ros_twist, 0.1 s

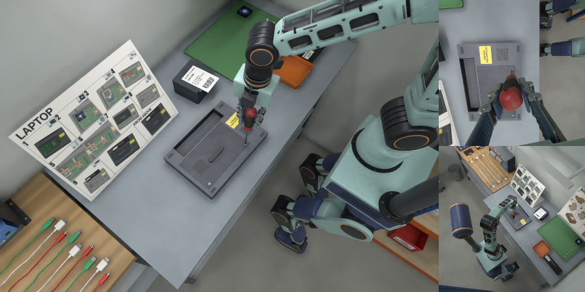R 371 179 192, 0 0 -100, -98 -20 0, 31. Base. Camera 179 574 884, 27 -36 -89, -79 -61 0

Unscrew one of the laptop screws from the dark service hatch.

twist: {linear: {x: -0.004, y: -0.005, z: 0.000}, angular: {x: -0.02, y: 0.03, z: 2.17}}
gripper: {position: 0.000}
cmd_vel: {linear: {x: 0.000, y: 0.000}, angular: {z: 0.00}}
